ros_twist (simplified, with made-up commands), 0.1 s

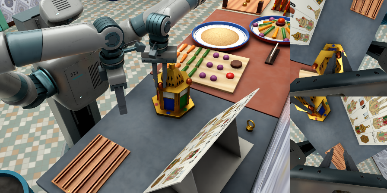R 467 -96 240, 0 0 -100, 82 -58 0, 42. L 434 141 157, -1 -1 -100, -83 -56 1, 22. Base. Camera 939 -449 794, -53 52 -67, 75 66 -8

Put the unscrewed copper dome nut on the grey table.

right_twist: {linear: {x: 0.000, y: 0.000, z: 0.000}, angular: {x: 0.00, y: 0.00, z: 0.00}}
right_gripper: {position: 0.042}
left_twist: {linear: {x: 0.000, y: 0.000, z: 0.019}, angular: {x: 0.00, y: 0.00, z: 0.00}}
left_gripper: {position: 0.015}
cmd_vel: {linear: {x: 0.000, y: 0.000}, angular: {z: 0.00}}
